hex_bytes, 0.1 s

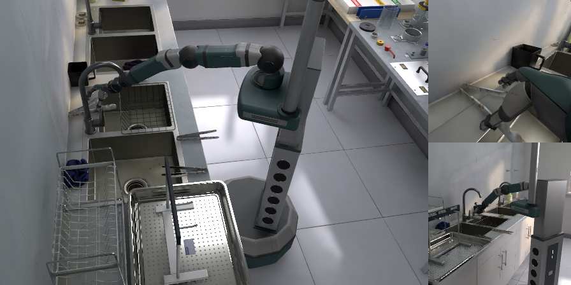R -513 1338 1563, -47 79 -39, -63 1 78, 92, tips 15 -6 124, 24 101 125, 6 101 125. Base. Camera 1376, 5 71 70, 100 -7 0

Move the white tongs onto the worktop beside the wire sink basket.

7D880182C8008008000B0800800800800800800800800800800800800
